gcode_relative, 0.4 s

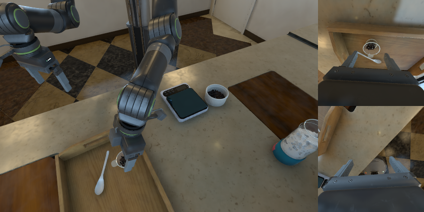R 600 14 162, 0 0 -100, 0 -100 0, 110. L 713 323 70, 25 -23 -94, 69 72 1, 80. Camera 856 505 528, -59 -25 -77, -35 94 -3

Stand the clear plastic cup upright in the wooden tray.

T2 G91 G1 X-0.8 Y-0.4 Z61.3
